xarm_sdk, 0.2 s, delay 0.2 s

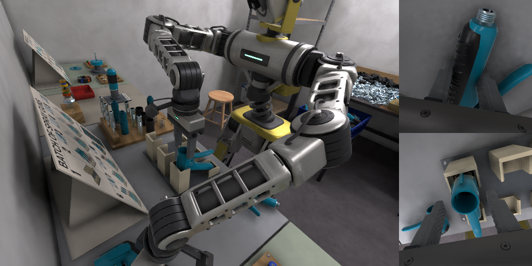R 414 60 144, -2 0 -100, -3 -100 0, 56. L 604 228 2, 11 -20 -97, 90 44 1, 31. Base. Camera 672 426 497, -54 -63 -56, -80 60 8
right.set_servo_cartesian([414.3, 60.4, 143.8, 180.0, 1.2, -1.8])
right.set_gripper_position(429)
left.set_servo_cartesian([603.7, 228.3, 1.9, 179.2, 13.4, 115.9])
left.set_gripper_position(238)
base.move(0.0, 0.0, 0.0)

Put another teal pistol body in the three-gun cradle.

right.set_servo_cartesian([441.4, 43.1, 201.3, 171.4, 13.4, -39.4])
left.set_servo_cartesian([579.9, 234.2, 40.1, 179.2, 13.4, 116.0])
left.set_gripper_position(137)
base.move(-0.2, 0.0, 0.0)
